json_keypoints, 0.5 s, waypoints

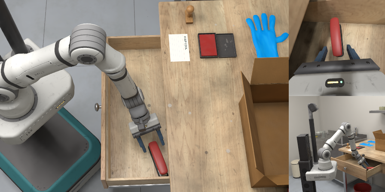R 527 253 54, 63 -18 -76, -46 -87 -18, 64. Camera 838 -141 1566, -29 31 -90, 73 68 0
{"arm": {"points": [451.9, 274.5, 144.5, 546.7, 290.0, 61.2, 507.9, 216.7, 46.0]}}

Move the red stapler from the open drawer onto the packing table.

{"arm": {"points": [468.7, 269.2, 124.1, 563.6, 285.0, 41.0, 524.9, 211.7, 25.6]}}
